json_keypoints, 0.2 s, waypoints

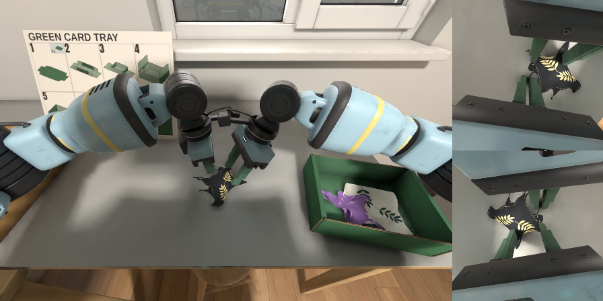R 510 -18 796, -13 41 -90, 96 28 -1, 48. L 529 43 793, 1 -15 -99, -99 -15 2, 7. Base. Head 0 46. Camera 240 0 1152, 70 0 -72, 0 -100 0
{"right": {"points": [525.7, -67.5, 904.6, 477.6, -27.5, 796.7, 542.8, -8.6, 796.1]}, "left": {"points": [528.7, 60.8, 912.1, 515.8, 41.1, 793.7, 542.9, 45.1, 793.2]}, "base": [0.0, 0.0, 0.000], "head": [-0.001, 0.799]}

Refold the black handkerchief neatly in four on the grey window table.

{"right": {"points": [526.8, -66.3, 895.0, 477.7, -27.4, 787.2, 543.0, -8.4, 785.7]}, "left": {"points": [527.8, 60.8, 910.1, 515.4, 41.3, 791.8, 539.5, 44.9, 791.2]}, "base": [0.1, -0.1, 0.000]}
